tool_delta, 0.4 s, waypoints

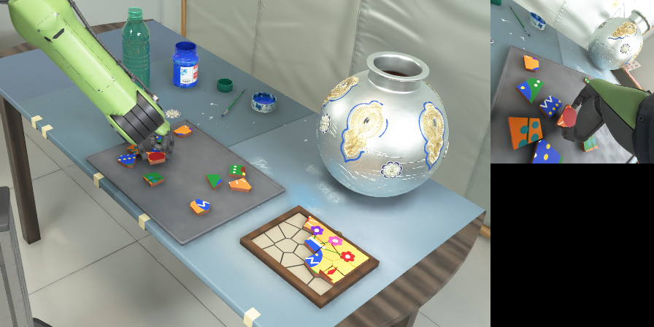R -158 896 1275, 5 99 -9, 99 -4 12, 26, tips 15 19 124, 15 75 125, 7 44 66, -10 41 58. Base. Camera 932, 5 58 81, 100 -8 0

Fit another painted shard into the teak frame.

R489571474484497448485t500512498i501488498m500500497r500500499 B500500500
